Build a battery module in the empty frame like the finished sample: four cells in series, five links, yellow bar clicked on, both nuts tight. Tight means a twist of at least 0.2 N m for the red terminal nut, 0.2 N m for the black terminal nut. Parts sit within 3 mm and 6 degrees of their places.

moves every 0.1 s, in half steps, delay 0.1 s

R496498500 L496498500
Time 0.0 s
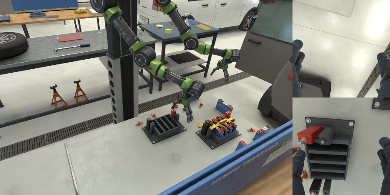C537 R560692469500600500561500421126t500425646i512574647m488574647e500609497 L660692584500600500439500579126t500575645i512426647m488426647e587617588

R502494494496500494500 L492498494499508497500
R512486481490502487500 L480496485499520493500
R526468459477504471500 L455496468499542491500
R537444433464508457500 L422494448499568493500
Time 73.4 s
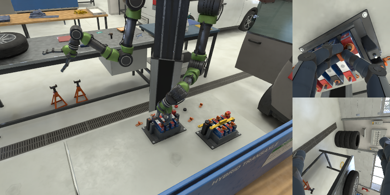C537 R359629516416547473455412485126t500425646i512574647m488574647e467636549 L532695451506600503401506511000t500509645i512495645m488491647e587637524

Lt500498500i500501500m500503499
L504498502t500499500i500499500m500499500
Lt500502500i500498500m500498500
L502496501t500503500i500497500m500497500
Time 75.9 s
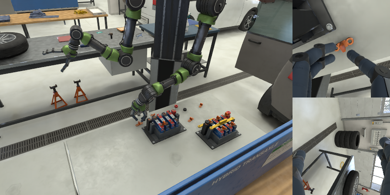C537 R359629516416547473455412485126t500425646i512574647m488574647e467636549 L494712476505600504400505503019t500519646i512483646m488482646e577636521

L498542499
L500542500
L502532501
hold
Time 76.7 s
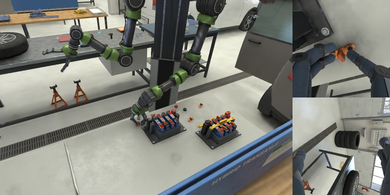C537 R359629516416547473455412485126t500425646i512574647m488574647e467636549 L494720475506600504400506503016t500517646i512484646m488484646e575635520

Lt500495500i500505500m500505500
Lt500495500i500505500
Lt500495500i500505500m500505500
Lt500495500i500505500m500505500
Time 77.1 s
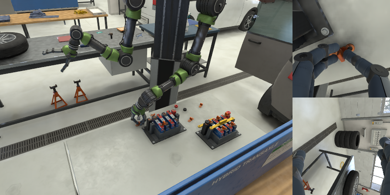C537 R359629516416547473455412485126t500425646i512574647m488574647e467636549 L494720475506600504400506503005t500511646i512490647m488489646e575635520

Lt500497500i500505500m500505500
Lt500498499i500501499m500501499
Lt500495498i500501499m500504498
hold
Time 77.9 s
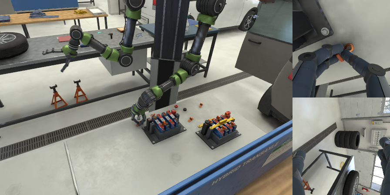C537 R359629516416547473455412485126t500425646i512574647m488574647e467636549 L494720475506600504400506502000t500508645i512495645m488490647e575635520

hold
L504482500
L510460498500502500500
L516422494500504500500
L526390489
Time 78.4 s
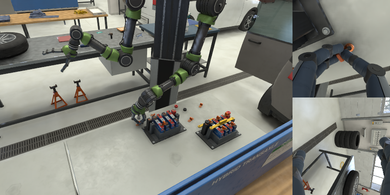C537 R359629516416547473455412485126t500425646i512574647m488574647e467636549 L494717475506600504400506503000t500508645i512495645m488490647e577636521

L537366483499506502500
L551360476499508502500
L571378465501514503500
L588404454502516501500
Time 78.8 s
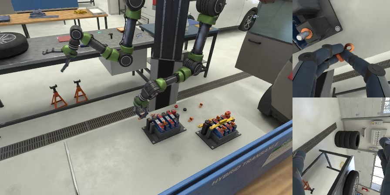C537 R359629516416547473455412485126t500425646i512574647m488574647e467636549 L500697472505600503400504506000t500508645i512495645m488490647e583637524

L586444456502516501500
L572476463500512500500
L546494478500508500500
hold
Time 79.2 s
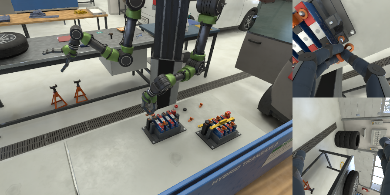C537 R359629516416547473455412485126t500425646i512574647m488574647e467636549 L512688465504600504401504514000t500508645i512495645m488490647e586637525

hold
hold
hold
hold
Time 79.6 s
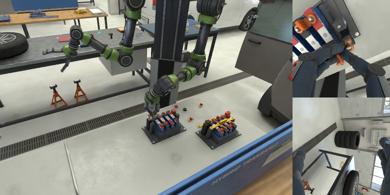C537 R359629516416547473455412485126t500425646i512574647m488574647e467636549 L514688465504600503401504515000t500508645i512495645m488490647e586637525

L502510501499500497500
L502522501
L502532501500500496500
L504534502
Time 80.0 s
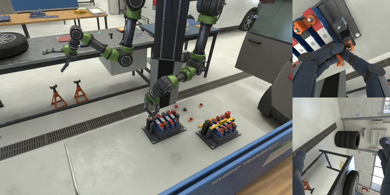C537 R359629516416547473455412485126t500425646i512574647m488574647e467636549 L514691464506600503401505515000t500508645i512495645m488490647e585637525

L504524502
hold
hold
hold
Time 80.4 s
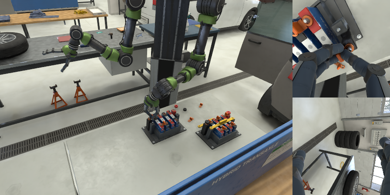C537 R359629516416547473455412485126t500425646i512574647m488574647e467636549 L514694464507600503401506515000t500507645i512495645m488489647e585637524

L501502503
Lt500498499
Lm500505498
Lt500499500m500502499
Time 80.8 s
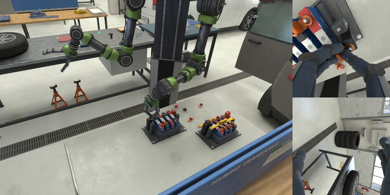C537 R359629516416547473455412485126t500425646i512574647m488574647e467636549 L514694465507600503401506515000t500507645i512495645m488489647e585637524

L502498501t500501500i500499500m500499500
Lt500503500i500498500m500498500
L502494501t500505500i500496500m500497499
L501486503t500506500i500495500m500497499
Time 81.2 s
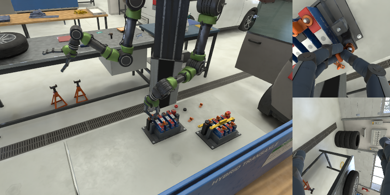C537 R359629516416547473455412485126t500425646i512574647m488574647e467636549 L514694464507600503401506515001t500508644i512494645m488486647e585637524

L503476503499502502500t500512501i500491501m500493499
L505468504497514503500t500512501i500491501m500496500
L511462505493530506500t500506501i500493501m500498500
L517458505488556508500
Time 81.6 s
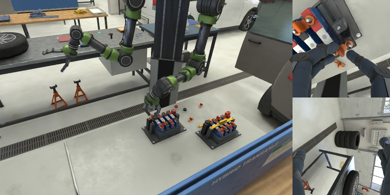C537 R359629516416547473455412485126t500425646i512574647m488574647e467636549 L514689465506600502402505521020t500520645i512485646m488482647e586637525

L525458508483580510500t500499500
L528464510479598509500
L531474513475608507500
L531482513472610504500
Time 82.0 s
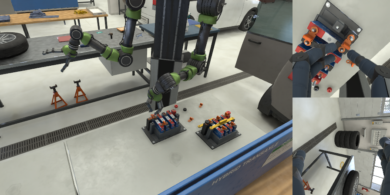C537 R359629516416547473455412485126t500425646i512574647m488574647e467636549 L518684466499599490423506563020t500519645i512483646m488482646e587637526

L530486512471606501500
L524488510475588498500
L518490508482566497500
L513494505488540497500
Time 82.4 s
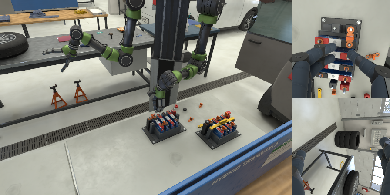C537 R359629516416547473455412485126t500425646i512574647m488574647e467636549 L522682467490597478463517591020t500519645i512483646m488482646e589637528

hold
L504500502498508499500
hold
hold
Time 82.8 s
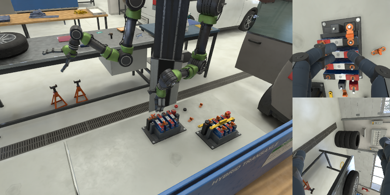C537 R359629516416547473455412485126t500425646i512574647m488574647e467636549 L522681467489597477472520594020t500519645i512483646m488482646e589637528

hold
hold
B492497501
B477492501
B462487501
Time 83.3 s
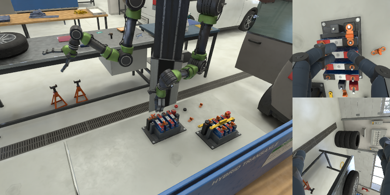C537 R359629516416547473455412485126t500425646i512574647m488574647e466636553 L522682468489597477471519594020t500519645i512483646m488482646e588637533

B453484501
B450482501
B453483501
B464487501
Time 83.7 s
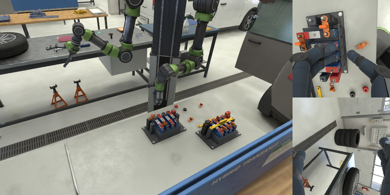C537 R357629540416547473455412486126t500425646i512574647m488574647e464636575 L520681491489597476471520594020t500519645i512483646m488482646e586637554

B479493501
hold
hold
hold
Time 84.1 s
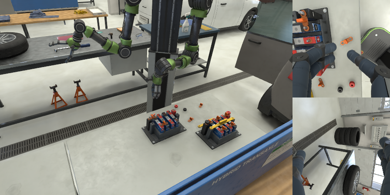C537 R355629547416547472455412485126t500425646i512574647m488574647e463636580 L519681499489597476471520594020t500519645i512483646m488482646e585637559

hold
hold
hold
L501496509
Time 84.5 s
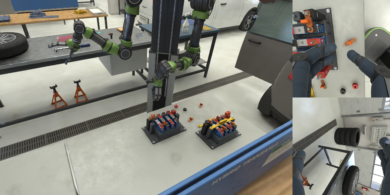C537 R356629545416547473455412485126t500425646i512574647m488574647e463636580 L519682497489597477471519594020t500519645i512483646m488482646e585637560

hold
hold
hold
hold
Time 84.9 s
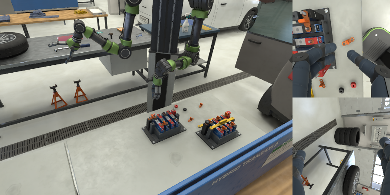C537 R356629546416547473455412485126t500425646i512574647m488574647e463636580 L519681498489597477471519594020t500519645i512483646m488482646e585637559

hold
hold
L501514503503500499500
L502536501507500494500
